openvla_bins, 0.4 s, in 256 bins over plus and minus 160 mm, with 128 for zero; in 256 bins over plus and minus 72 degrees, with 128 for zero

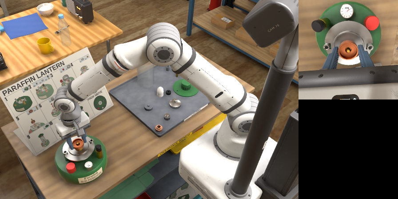R -267 161 1183, 1 72 69, -80 42 -43, 43. Base. Camera 1074, 0 -72 -69

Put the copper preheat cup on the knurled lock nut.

128 132 132 128 128 128 77 128 128 128
